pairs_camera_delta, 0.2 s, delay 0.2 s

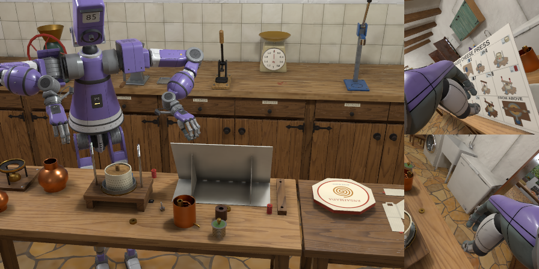R -538 17 1844, 6 92 39, 38 34 -86, 28, tips 15 26 124, 23 69 126, 6 68 125, -10 40 66. L -53 14 2154, 32 95 4, -52 14 84, 17, tips 15 -31 124, 21 -63 125, 4 -63 125, -13 -64 122. Base. Camera 1959, -2 -90 -43

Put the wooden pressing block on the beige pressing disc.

R: position x=+0 y=+0 z=+0 thumb thumb_x=+0 thumb_y=+0 thumb_z=+0 index index_x=+0 index_y=+0 index_z=+0 middle middle_x=+0 middle_y=+0 middle_z=+0 ring ring_x=+0 ring_y=+0 ring_z=+0 | L: position x=+0 y=+0 z=+0 grip=+1 thumb thumb_x=+0 thumb_y=+0 thumb_z=+0 index index_x=+0 index_y=+0 index_z=+0 middle middle_x=+0 middle_y=+0 middle_z=+0 ring ring_x=+0 ring_y=+0 ring_z=+0 | base forward=+7 left=+10 turn_left=+0.0
